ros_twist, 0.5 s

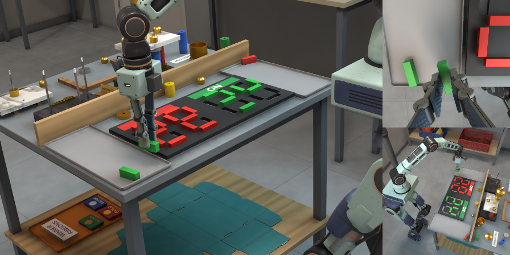R 390 489 82, 0 0 -100, 24 -97 0, 15. Base. Camera -705 1305 750, 68 -59 -43, -68 -72 -8

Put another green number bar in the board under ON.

twist: {linear: {x: 0.021, y: -0.225, z: 0.007}, angular: {x: 0.00, y: 0.00, z: -0.11}}
gripper: {position: 0.008}
cmd_vel: {linear: {x: 0.000, y: 0.000}, angular: {z: 0.000}}
